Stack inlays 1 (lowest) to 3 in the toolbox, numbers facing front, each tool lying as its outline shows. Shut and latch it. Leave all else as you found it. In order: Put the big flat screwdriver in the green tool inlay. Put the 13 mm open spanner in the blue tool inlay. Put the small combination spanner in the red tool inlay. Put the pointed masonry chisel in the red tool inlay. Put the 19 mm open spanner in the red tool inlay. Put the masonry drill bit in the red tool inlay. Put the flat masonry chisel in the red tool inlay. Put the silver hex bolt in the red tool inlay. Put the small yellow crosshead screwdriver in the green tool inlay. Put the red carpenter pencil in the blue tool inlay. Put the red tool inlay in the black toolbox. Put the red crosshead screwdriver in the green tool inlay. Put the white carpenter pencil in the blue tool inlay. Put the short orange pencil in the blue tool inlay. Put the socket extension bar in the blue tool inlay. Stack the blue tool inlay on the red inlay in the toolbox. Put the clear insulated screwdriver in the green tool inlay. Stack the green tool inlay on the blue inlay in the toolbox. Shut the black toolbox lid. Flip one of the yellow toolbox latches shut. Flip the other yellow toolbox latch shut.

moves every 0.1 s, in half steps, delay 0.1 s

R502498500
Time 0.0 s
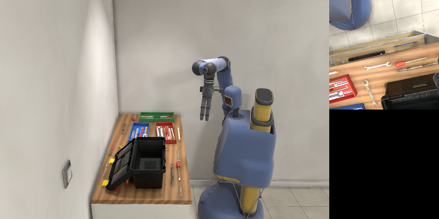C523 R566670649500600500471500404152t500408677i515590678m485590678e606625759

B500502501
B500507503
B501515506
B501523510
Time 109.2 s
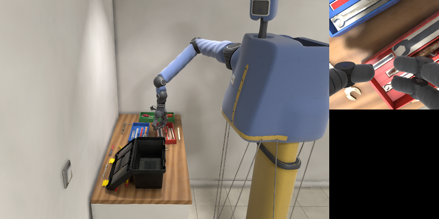C523 R493738720494600504550500587022t500476658i515521660m485521660e563596784

R478498415497438493500e426512471
R476504413499438494500m500501501e420514468
R481518418499444494500
R484542438499462496500
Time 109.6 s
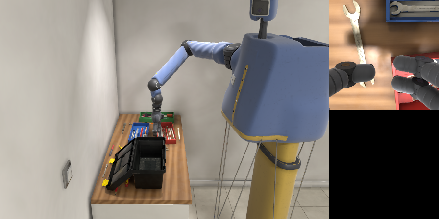C523 R487740698499600500499500600022t500477659i515521660m485522660e541600775

R493562458500480498500
R501552468
R503530472
R505512483
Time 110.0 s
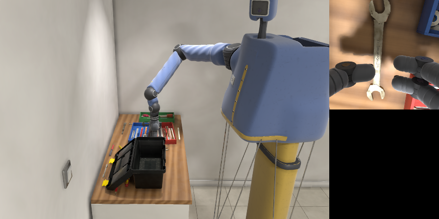C523 R485751691500600500490500600022t500477659i515521660m485522660e532607769

hold
hold
hold
R505518497
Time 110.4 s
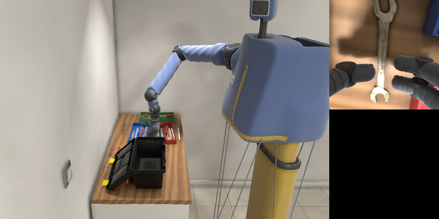C523 R486752690500600500491500600022t500477659i515521660m485522660e531607769

R505540493500498500500
R505544493
R505536495
R505528497
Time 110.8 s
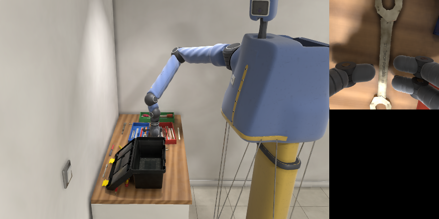C523 R486761689500600500490500599022t500477659i515521660m485522660e529612766

R504520499
R502510498
hold
Ri500501500
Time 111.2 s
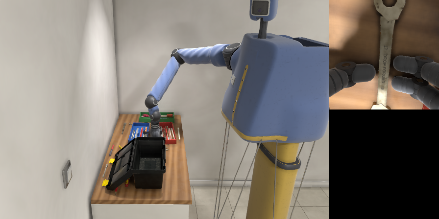C523 R486763689500600500490500599022t500477658i515521660m485521660e529613766

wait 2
R502498498t500500501i500501501
R502494498t500504501i500497501m500497501
R502494498t500505500i500496500m500496500
Rt500505500i500495500m500495500
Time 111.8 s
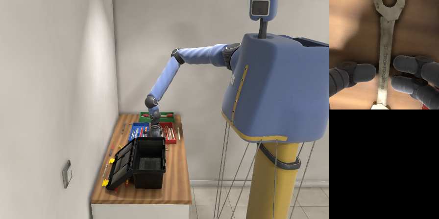C523 R486763689500600500490500599017t500480659i515519660m485519660e529613766

Rt500504500i500495500m500495500
Rt500503500i500495500m500495500
Rt500503500i500495500m500495500
Rt500501498i500498499m500498499
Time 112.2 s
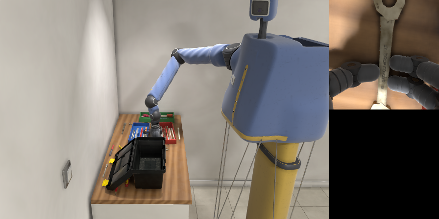C523 R486763689500600500490500599009t500483659i515515661m485515661e529613766

Ri500498498
R503496496t500502497
R502488498t500505498i500497499m500497499
R502478498i500496499
R502464498m500496499e507478509
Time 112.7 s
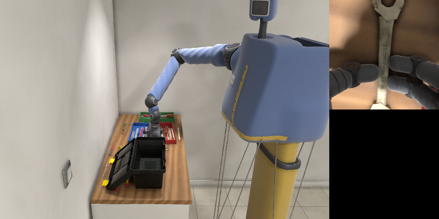C523 R487762689500600500490500599009t500483659i515515660m485515660e529612766

R502452498t500506497i500495498m500495498
R500448498
R502456498t500507496i500494497m500494497
R502472498
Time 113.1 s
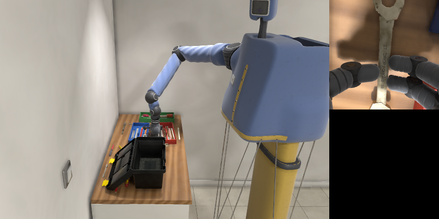C523 R487752689499600500490500599009t500483659i515515660m485514661e532607769

R502490498
Rt500509495i500493496m500493496
hold
R504494501
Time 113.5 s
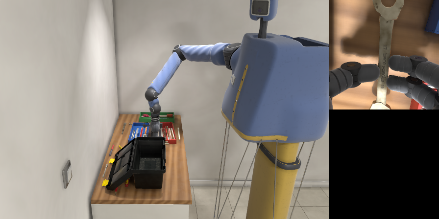C523 R487750689500600500490500599009t500483659i515515660m485514661e532607769

R514480511
R523462520500502500500t500510494i500492496m500492496
R521440530500512502500
R514428539499524504500t500511493i500491495m500491495
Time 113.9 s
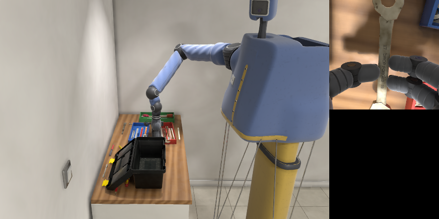C523 R490745693500600500492500600009t500483659i515515660m485514661e539603774

R511448557501542508500
R508476572500556510500
R509492579502560511500t500513492i500490495m500490494
R511496579504562511500
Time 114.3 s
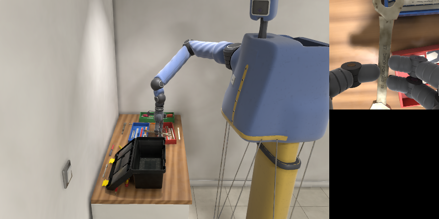C523 R491736707493600501526501596009t500483659i515515660m485514660e556597782

R511498577506562511500
R509496577508562512500t500514491i500489494m500489493
R509496577509562510500
R509496579509562508500
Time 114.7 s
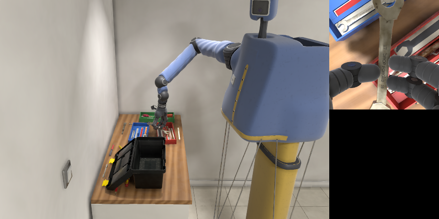C523 R493736725488599511569500573009t500483659i515515660m485514660e566595785

R507498578511562508500t500515490i500488494m500487493
R507500576513562506500
R508504574513560504500t500516489i500487493
R507512568512554502500
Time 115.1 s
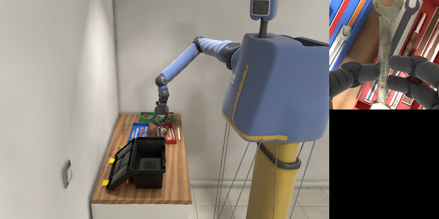C523 R495737743491597524595501532008t500483659i515514660m485514660e568595786

R504522545508538501500
R503528521506520501500e473508493
R503518507
hold
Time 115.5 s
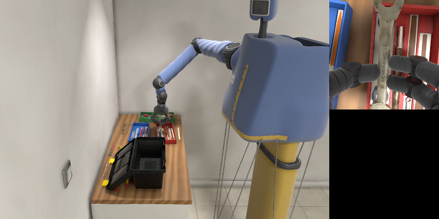C523 R495742752497595530600501508008t500483659i515514660m485514660e564596784

hold
hold
hold
hold
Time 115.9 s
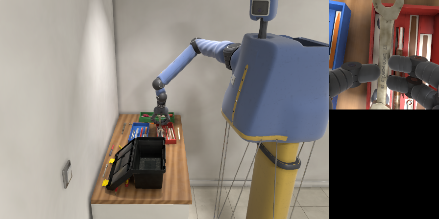C523 R495742753497595531600501508008t500483659i515514660m485514660e564596784

R501496496
hold
hold
hold
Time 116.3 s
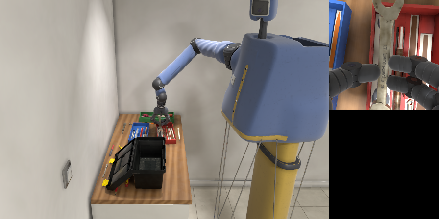C523 R495743752497595531600501508008t500483659i515514660m485514660e563596784

R503506496
R503518496500502502500
R502522498
R502520498
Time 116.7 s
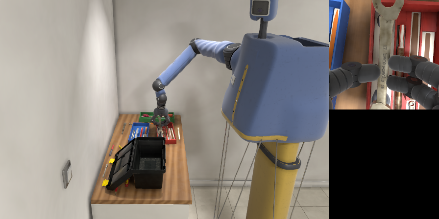C523 R495746752497595530600501508008t500483659i515514660m485514660e562597784

R502520498
R502518500
R502516500
R502514498t500513492i500490495m500489494
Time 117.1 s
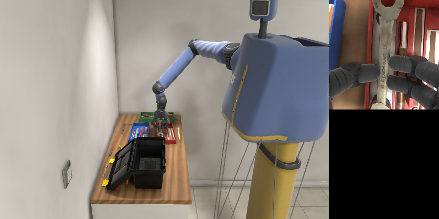C523 R495752752497595530600501507008t500483659i515514660m485514660e560599783

R502506498t500504497i500496498m500496498
Rt500499500i500501500m500501500
Rt500498500i500502500m500502500
R502496498t500496500i500504500m500504500
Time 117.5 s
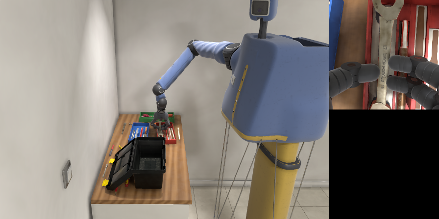C523 R495753752497595530600501508010t500482659i515515661m485515661e559599783

Rt500495500i500505500m500505500
Rm500505500
hold
Rt500500499
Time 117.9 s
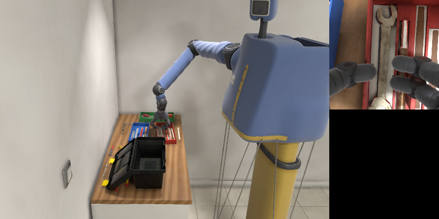C523 R495753752496595530600501508020t500478659i515520661m485521661e559599783

hold
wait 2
R502476502498500500500
R500458510496500499500t500496500i500504499m500503499
R501452531490500498500t500490501i500510500m500510500
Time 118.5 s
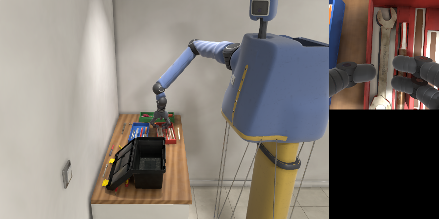C523 R495749754497596529600501508021t500477658i515521660m485521660e563598784

R501456551484498497500i500510500m500509500
R500464551484498497500t500494500
R500474536488500498500
R497484518494500499500
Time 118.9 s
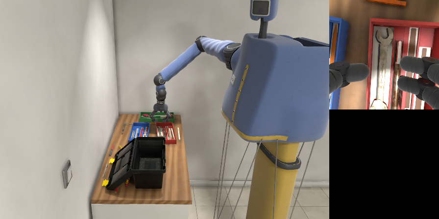C523 R495741763498598518600500508039t500468659i515530660m485530660e574593787

hold
hold
hold
hold
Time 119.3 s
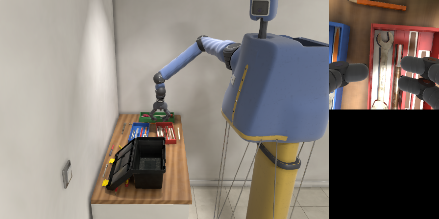C523 R494741764499598518600500508040t500468659i515531660m485530660e575592787

hold
R504498499
hold
hold
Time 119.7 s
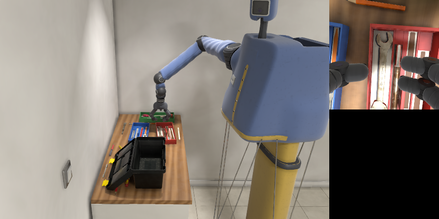C523 R495741764499598518600500508040t500468659i515531660m485530660e575592787

hold
R492496478498500500500t500507500i500491500m500495500
R479496458i500489500
R466496437496502499500i500495500m500495500
R456496424496502499500i500496500m500495500
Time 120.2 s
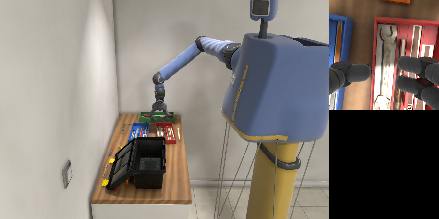C523 R491741758499599516600500508028t500474659i515523661m485526660e569594786

R450496414496502501500t500501500m500495500e427514477
R448496412494502501500t500502500m500496500e427512475
R448496412494502499500t500503500
R452498411494500499500t500501499i500498499m500498499
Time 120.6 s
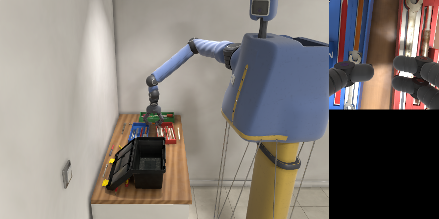C523 R479741739499599512600500507023t500476659i515521660m485521660e553598780

R450496410494500501500t500503498i500496498m500496498
R450496412494502499500t500500499i500499500m500499500
R450496412494502499500t500502499i500498499m500498499
R448496410494502501500t500501501i500502501m500501501
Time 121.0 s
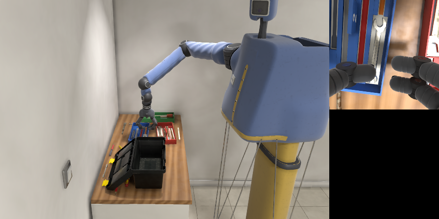C523 R468741720500600508600500506018t500478657i515518660m485519659e537602773

R450496410494502501500
R450496410494500499500t500500501e429510453
R450498412494500499500
R450504414496502501500m500501500
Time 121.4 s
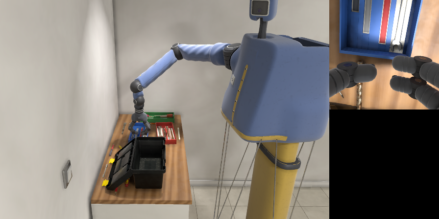C523 R456741700500600504600500505018t500479658i515520660m485519660e521604762

R456520422496502501500
R464534435496500501500
R480540462
R494536487
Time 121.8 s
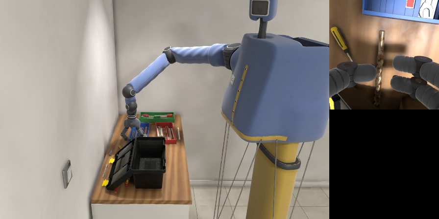C523 R446747684501600501600499504019t500479658i515520660m485520660e511611752

R500518498
hold
R502496498
hold
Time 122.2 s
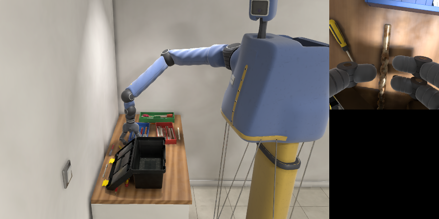C523 R446751684500600501600500504019t500479658i515520660m485520660e510612752

R502500498
R503518496498502500500
R503538494
R505542495500502500500
